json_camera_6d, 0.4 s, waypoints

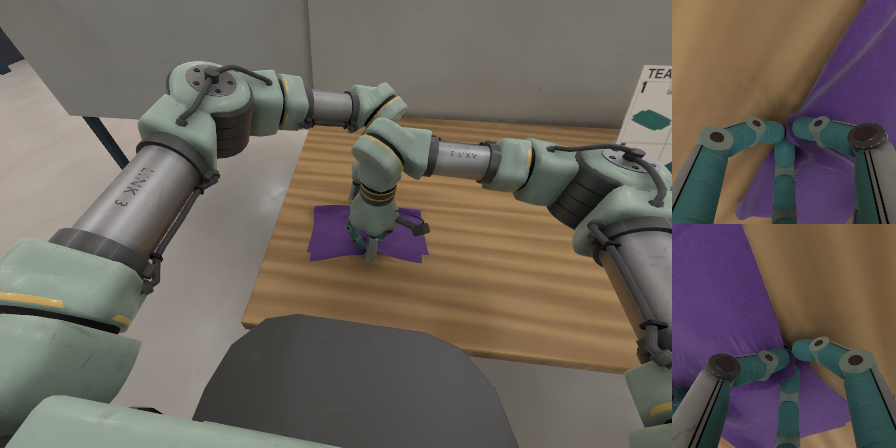R 71 48 573, 0 66 75, -90 33 -29, 7, tips 0 -4 143, 15 8 146, -8 11 142. L 79 -45 656, 0 66 75, 83 42 -36, 7, tips 0 17 143, 8 -4 141, -7 -3 142. Base. Head 9 49. Camera 1278, 0 -66 -75
{"right": {"position": [0.071, 0.048, 0.573], "rotation": [0.440, 0.675, -0.592, -0.898, 0.333, -0.288], "gripper": 0.007, "thumb": [0.000, -0.004, 0.143], "index": [0.015, 0.008, 0.146], "middle": [-0.008, 0.011, 0.142]}, "left": {"position": [0.079, -0.045, 0.656], "rotation": [0.554, -0.626, 0.549, 0.833, 0.417, -0.364], "gripper": 0.007, "thumb": [0.000, 0.017, 0.143], "index": [0.008, -0.004, 0.141], "middle": [-0.007, -0.003, 0.142]}, "base": [0.000, 0.000, 0.000], "head": [0.149, 0.849]}

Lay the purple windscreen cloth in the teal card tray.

{"right": {"position": [0.072, 0.049, 0.574], "rotation": [0.440, 0.675, -0.592, -0.898, 0.334, -0.287], "gripper": 0.000, "thumb": [0.000, 0.008, 0.136], "index": [0.015, 0.008, 0.146], "middle": [0.000, -0.001, 0.136]}, "left": {"position": [0.079, -0.046, 0.654], "rotation": [0.554, -0.626, 0.549, 0.833, 0.417, -0.364], "gripper": 0.014, "thumb": [0.000, 0.020, 0.146], "index": [0.011, -0.007, 0.145], "middle": [-0.010, -0.007, 0.145]}, "base": [0.000, 0.000, 0.000], "head": [0.152, 0.850]}
